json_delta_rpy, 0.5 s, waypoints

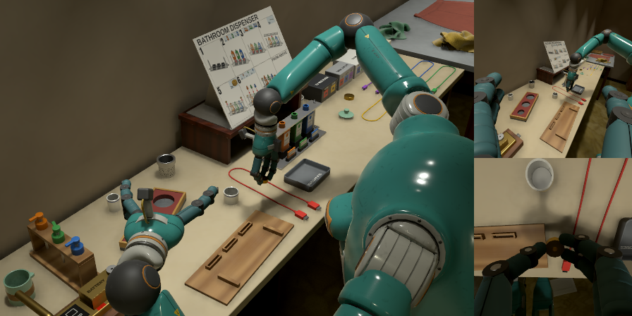R 429 -268 112, 1 1 -100, -19 -98 -1, 16, tips 0 -16 145, 12 16 146, -12 17 146. L 427 259 422, 28 -96 -7, -96 -29 5, 126, tips 0 75 145, 12 -74 147, -12 -74 147. Base. Camera 50 902 969, 31 -78 -54, -93 -37 0

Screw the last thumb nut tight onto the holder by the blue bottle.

{"right": {"position": {"x": 35.9, "y": -186.7, "z": 64.4}, "rotation": {"roll": -0.4, "pitch": 0.6, "yaw": 32.3}, "grip": 0.01, "thumb": {"thumb_x": 0.0, "thumb_y": 7.7, "thumb_z": -2.7}, "index": {"index_x": 0.0, "index_y": -6.2, "index_z": -2.1}, "middle": {"middle_x": 0.0, "middle_y": -7.8, "middle_z": -2.4}}, "left": {"position": {"x": 0.2, "y": -0.2, "z": -0.4}}, "base": {"forward": 0.1, "left": -0.1, "turn_left": 0.0}}
